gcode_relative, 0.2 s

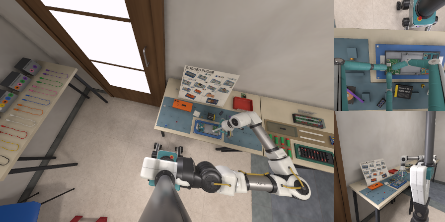R 364 -384 25, -2 4 -100, 55 83 2, 15, tips 0 -14 167, 12 7 167, -12 7 167. Base. Camera 119 -2 949, 36 6 -93, 15 -99 -1

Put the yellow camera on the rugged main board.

G91 G1 X12.9 Y14.0 Z1.9 A-0.4 B-0.6 C11.8 S15.2
